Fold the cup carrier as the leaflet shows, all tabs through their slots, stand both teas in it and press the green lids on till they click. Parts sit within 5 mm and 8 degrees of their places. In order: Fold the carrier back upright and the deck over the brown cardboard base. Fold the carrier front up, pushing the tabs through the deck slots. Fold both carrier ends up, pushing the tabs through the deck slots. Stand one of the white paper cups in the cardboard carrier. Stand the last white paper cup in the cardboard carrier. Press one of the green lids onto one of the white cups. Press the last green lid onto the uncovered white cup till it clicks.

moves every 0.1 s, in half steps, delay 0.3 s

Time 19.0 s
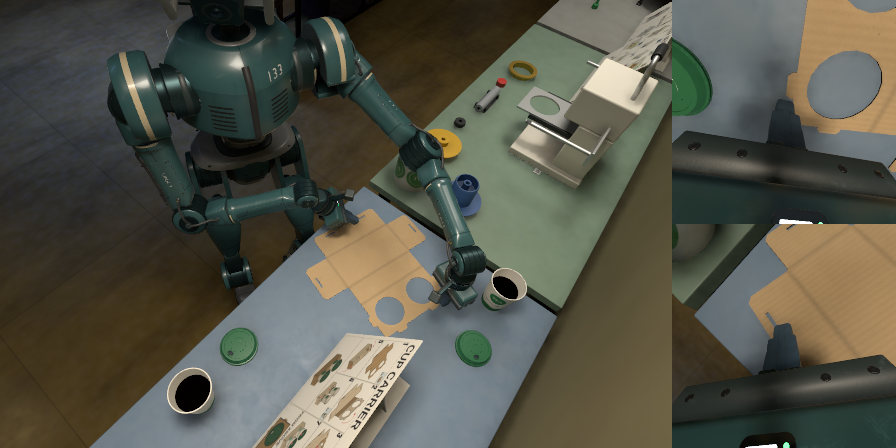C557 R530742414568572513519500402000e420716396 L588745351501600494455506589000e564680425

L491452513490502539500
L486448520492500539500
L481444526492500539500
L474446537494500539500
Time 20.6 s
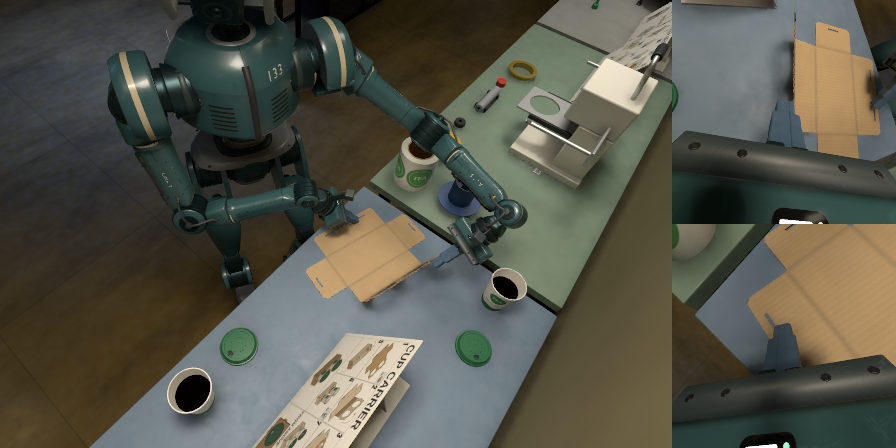C557 R530742415568572514519500402000e420716396 L576719366435572476456490589000e572680443

L463500548e502518552
L457516545
L449538526498500498500
L445554508495500494500
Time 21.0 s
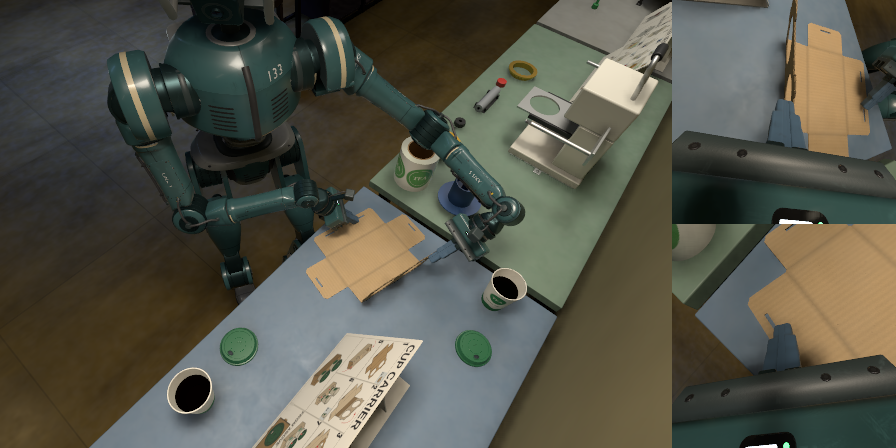C557 R530742415568572514519500402000e420716396 L574718370433571479456485588000e573681447

L442552500497498494500
L444538504497494494500
L450520518501490492500
L451508534505486489500
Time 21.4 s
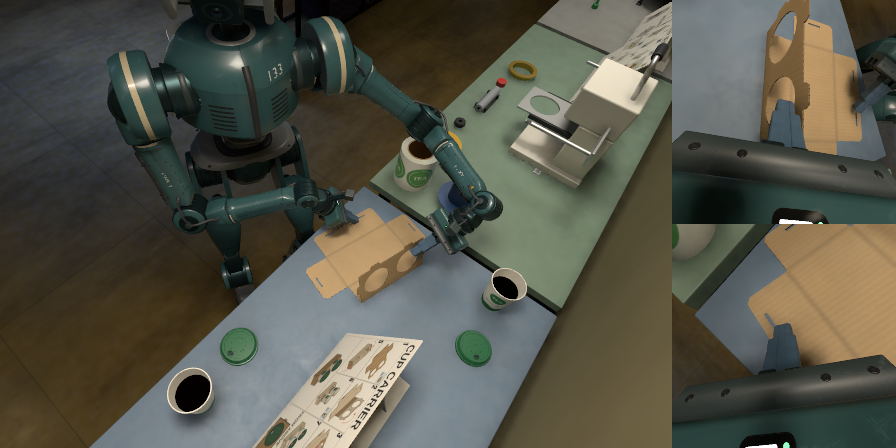C557 R530742415568572514519500402000e420716396 L563725376434572479455486588000e572686458

L455504543509482487500
L455506545509482487500
L459516547509484487500
L463526544509484489500e497490547
